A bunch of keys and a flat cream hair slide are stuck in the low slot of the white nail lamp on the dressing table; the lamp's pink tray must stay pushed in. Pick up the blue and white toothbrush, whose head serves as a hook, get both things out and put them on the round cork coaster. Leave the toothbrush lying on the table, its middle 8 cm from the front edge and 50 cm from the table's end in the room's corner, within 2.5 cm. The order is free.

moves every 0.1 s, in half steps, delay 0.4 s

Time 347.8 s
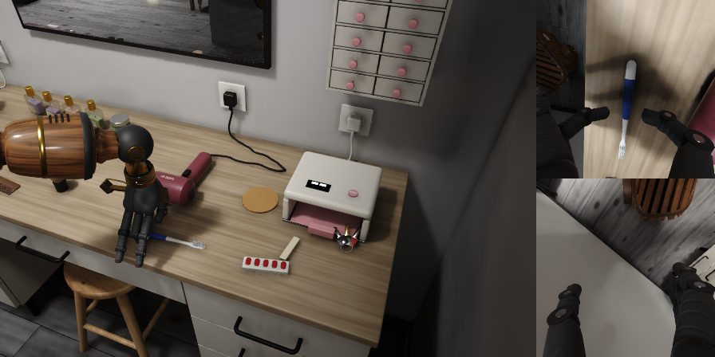C542 R506677206500600500460500592126t500425645i523574647m500574647r477574647e431646173 L433671400498600494527507596041t500530629i523398629m500471631r477398629e362589364

L595492465502494499500
L595492465502496499500
L594492467502496500500
L592492466502494500500
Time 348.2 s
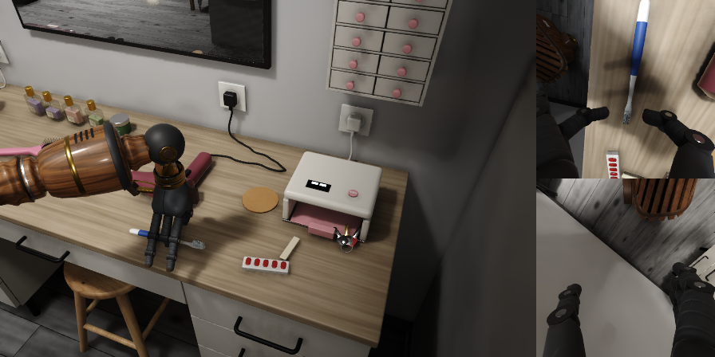C542 R506677206500600500460500592126t500425645i523574647m500574647r477574647e431646173 L451668393499600494523506597042t500531629i523398629m500471631r477397629e376609357

L590494468502494499500
L579498471502496499500
L561504475
L543508481
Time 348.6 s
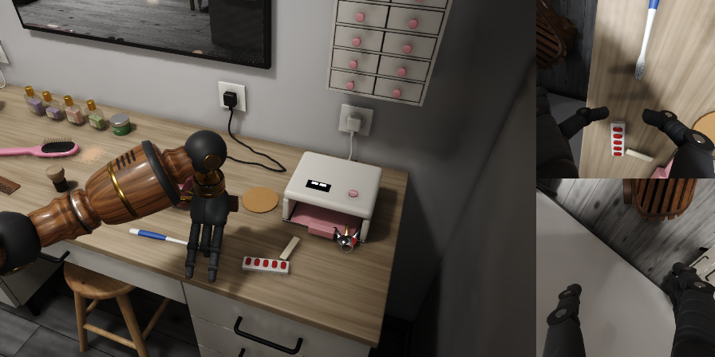C542 R506677206500600500460500592126t500425645i523574647m500574647r477574647e431646173 L472666386499600495519505598042t500531629i523398629m500471631r477397629e398622348

L531512489
L520510494
L509504496
hold
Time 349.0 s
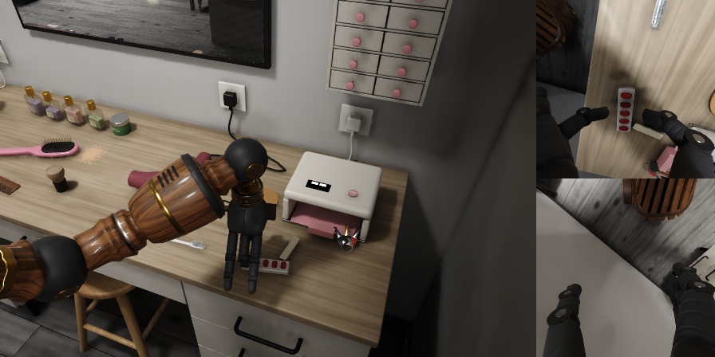C542 R506677206500600500460500592126t500425645i523574647m500574647r477574647e431646173 L489666379500600496516504599042t500531629i523398629m500471631r477397629e416626340

hold
hold
L500516502t500502500m500498500
L501532502
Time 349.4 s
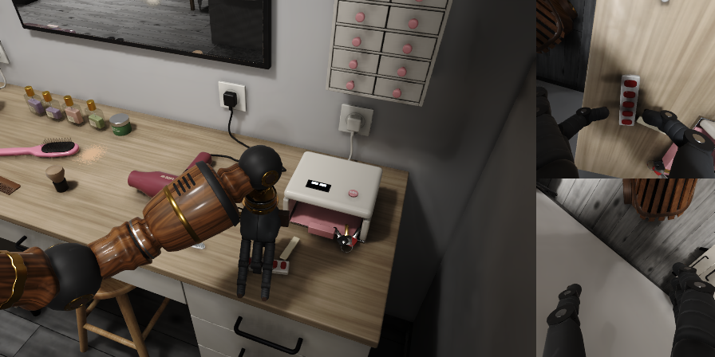C542 R506677206500600500460500592126t500425645i523574647m500574647r477574647e431646173 L494668378500600497516503599042t500531629i523398629m500471631r477397629e421626337

L502536500
L501532502
L500528502
L500524500
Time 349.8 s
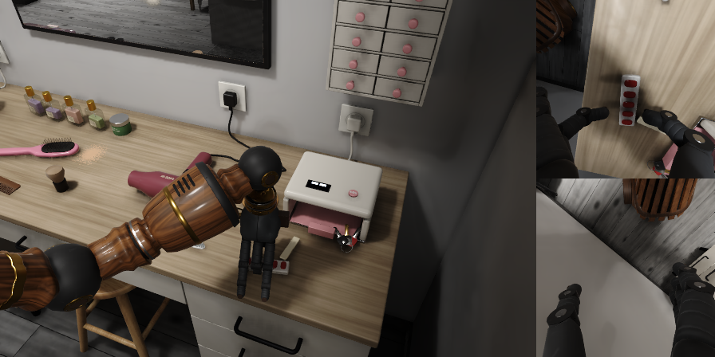C542 R506677206500600500460500592126t500425645i523574647m500574647r477574647e431646173 L494669378500600497516503599043t500531629i523398629m500471631r477397629e421627337

L500514500
hold
hold
hold
